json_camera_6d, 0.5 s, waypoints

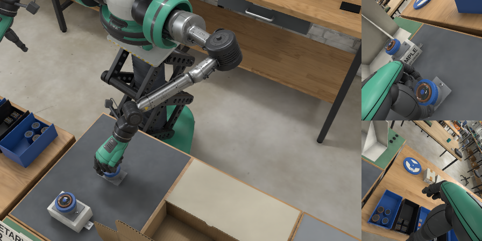R -507 -181 1163, 0 62 78, -63 61 -48, 96, tips 15 -12 123, 21 106 124, 4 106 125, -13 107 122, -28 104 102. L -226 148 1271, 2 63 77, 74 -52 41, 34, tips 15 -13 124, 15 -80 125, 6 -44 66, -10 -40 59, -21 -40 53. Base. Camera 2017, 0 -62 -78
{"right": {"position": [-0.507, -0.181, 1.163], "rotation": [0.779, 0.491, -0.391, -0.627, 0.612, -0.482], "gripper": 0.096, "thumb": [0.015, -0.012, 0.123], "index": [0.021, 0.106, 0.124], "middle": [0.004, 0.106, 0.125], "ring": [-0.013, 0.107, 0.122], "little": [-0.028, 0.104, 0.102]}, "left": {"position": [-0.226, 0.148, 1.271], "rotation": [-0.667, -0.570, 0.480, 0.745, -0.523, 0.414], "gripper": 0.034, "thumb": [0.015, -0.013, 0.124], "index": [0.015, -0.080, 0.125], "middle": [0.006, -0.044, 0.066], "ring": [-0.010, -0.040, 0.059], "little": [-0.021, -0.040, 0.053]}, "base": [0.000, 0.000, 0.000]}

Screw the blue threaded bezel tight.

{"right": {"position": [-0.507, -0.180, 1.163], "rotation": [0.779, 0.491, -0.390, -0.627, 0.612, -0.482], "gripper": 0.096, "thumb": [0.015, -0.012, 0.123], "index": [0.021, 0.106, 0.124], "middle": [0.004, 0.106, 0.125], "ring": [-0.013, 0.107, 0.122], "little": [-0.028, 0.104, 0.102]}, "left": {"position": [-0.225, 0.150, 1.271], "rotation": [0.049, -0.777, 0.627, 0.999, 0.033, -0.037], "gripper": 0.019, "thumb": [0.015, -0.031, 0.122], "index": [0.017, -0.061, 0.123], "middle": [0.006, -0.044, 0.063], "ring": [-0.010, -0.041, 0.057], "little": [-0.021, -0.041, 0.052]}, "base": [0.000, 0.000, 0.000]}
